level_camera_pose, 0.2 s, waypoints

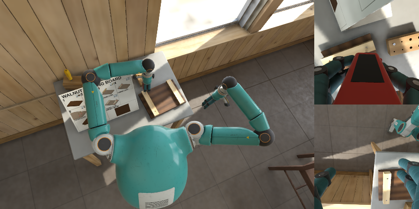R 445 1123 491, 0 100 0, -88 0 -47, 110, tips 0 -64 146, 12 63 146, -12 63 147. L 43 1184 612, 0 100 1, -9 -1 100, 35, tips 0 27 145, 12 -26 146, -12 -26 146. Base. Camera 1359, 9 92 38, 100 -9 0
R611781373500600500412500453110t500500500i500500500m500500500 L511796403500600501491499600035t500500500i500500500m500500500 B500500500

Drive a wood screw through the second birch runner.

Ri500500501 L510800403500600500492500600020t500468486i500526491m500526491
